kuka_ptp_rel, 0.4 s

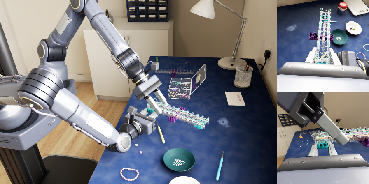R joints 14 66 8 85 89 61 22, 605 -16 105, 39 92 0, 92 -39 0, 27. L joints -28 52 -8 85 134 -12 37, 641 -42 136, 61 -27 -75, -40 -92 0, 41. Torso joints 457. Camera 762 -805 662, -23 83 -50, 97 23 -6

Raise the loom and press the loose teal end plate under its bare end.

R: PTP_REL {A1 0.01, A2 -0.23, A3 -0.01, A4 0.15, A5 -0.02, A6 0.01, A7 0.10}
R: GRIP(0.5)
L: GRIP(30.7)
